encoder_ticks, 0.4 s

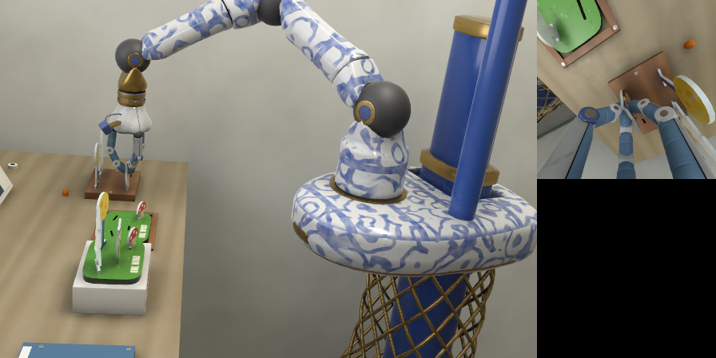R joints -109 -58 -127 86 -51 61 73, 476 -334 69, 0 -1 -100, 20 -98 1, 0, tips 0 -7 146, 9 6 146, -5 2 145. Torso joints 536. Camera 815 1052 622, -42 -83 -36, -91 41 11
806,1386,599,3028,1467,2745,2877,0,0,-7,146,9,6,146,-5,2,145,536

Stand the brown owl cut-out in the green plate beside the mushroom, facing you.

817,1417,633,3020,1489,2792,2830,28,0,16,130,-21,-12,121,23,-13,121,536
